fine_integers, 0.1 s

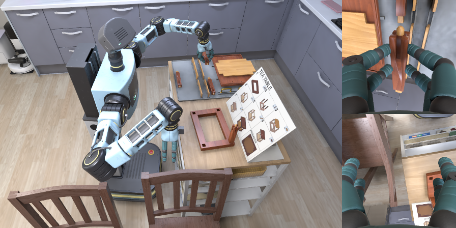R 326 -346 237, 0 0 -100, 0 100 0, 112, tips 19 -66 131, 19 66 131, -19 66 131, -19 -66 131. L 504 367 166, 20 14 -97, -96 -18 -22, 17, tips 19 17 130, 19 -17 130, -19 -18 131, -19 16 130. Base. Camera 369 -906 1076, -5 66 -75, 100 7 0
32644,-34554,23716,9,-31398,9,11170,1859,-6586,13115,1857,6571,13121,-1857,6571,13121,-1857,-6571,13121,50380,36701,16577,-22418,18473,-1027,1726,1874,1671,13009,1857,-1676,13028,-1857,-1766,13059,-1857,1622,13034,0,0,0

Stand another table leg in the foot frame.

32647,-34539,23714,10,-31393,-32,11170,1859,-6583,13116,1857,6567,13123,-1857,6567,13122,-1857,-6567,13123,55080,32707,21771,-22797,18409,-2297,231,1867,-788,11823,1857,1938,10837,-1857,1944,10793,-1857,-1902,10874,-10,4,-3
